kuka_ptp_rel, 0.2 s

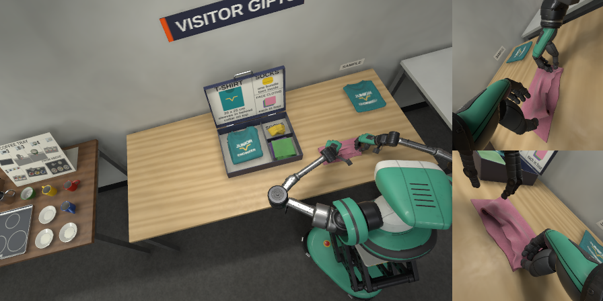R joints 59 59 -53 124 58 -64 32, 484 -116 820, -6 11 -99, 87 49 0, 4, tips 15 37 124, 21 56 126, 4 56 125, -13 57 122, -28 59 109. L joints 96 57 -84 127 66 -54 31, 473 52 883, 8 -8 -99, -70 71 -11, 47, tips 15 -16 125, 21 -78 125, 4 -78 125, -12 -79 122, -28 -81 109. Torso joints 165. Base. Camera -97 583 2270, 48 4 -87, -21 -96 -16

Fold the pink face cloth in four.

R: GRIP(9.2)
L: PTP_REL {A1 0.16, A2 -1.09, A3 -0.35, A4 -0.80, A5 0.65, A6 -1.39, A7 -0.41}
L: GRIP(50.1)
